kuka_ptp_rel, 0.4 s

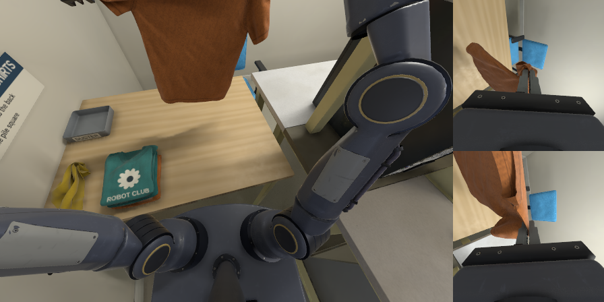R joints -20 26 17 32 -29 81 -83, 591 -132 498, 72 26 -65, 66 6 75, 3. L joints -36 4 -11 61 -29 68 106, 520 217 497, 82 -8 -57, 58 7 81, 3. Torso joints 387. Base. Head -5 58. Camera 41 -6 586, 53 -5 -85, -9 -100 0

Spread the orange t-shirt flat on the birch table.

R: GRIP(6.0)
L: GRIP(0.0)
